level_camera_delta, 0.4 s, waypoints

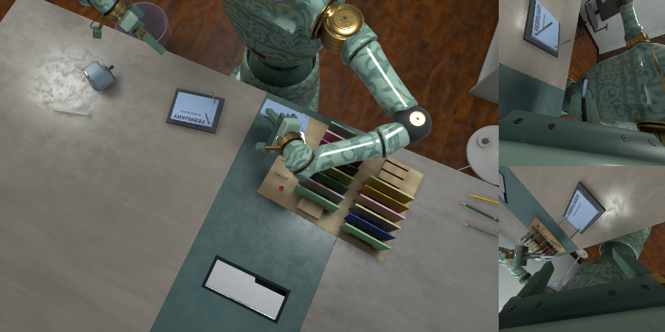R -296 1006 645, 58 77 -26, -46 57 68, 110. L 34 1051 442, -38 44 81, 34 -75 57, 4. Base. Camera 1991, -2 96 26, 100 2 0

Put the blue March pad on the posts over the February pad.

R500500500500500500500 L355517535537496487496 B500500500
